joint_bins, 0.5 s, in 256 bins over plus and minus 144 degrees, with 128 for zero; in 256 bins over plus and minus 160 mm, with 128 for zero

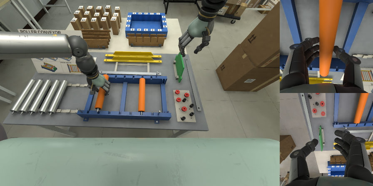R joints 132 32 -130 95 -72 33 56, 564 -240 320, 0 0 -100, 0 100 0, 45, tips 0 -32 145, 23 31 146, 0 31 146, -23 31 146. L joints 100 44 -118 112 -68 -1 64, 472 235 98, 0 0 -100, 3 100 0, 35, tips 0 27 145, 23 -26 146, 0 -26 147, -23 -26 147. Torso joints 749. Base. Head 0 60. Camera 123 0 678, 50 0 -87, 0 -100 0

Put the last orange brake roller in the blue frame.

128 128 128 128 128 128 128 92 128 128 128 128 128 128 128 128 128 128 128 128 128 128 128 128 128 128 128 40 128 128 128 128 128 128 128 128 128 128 128 128 128 128 128 128 128 128
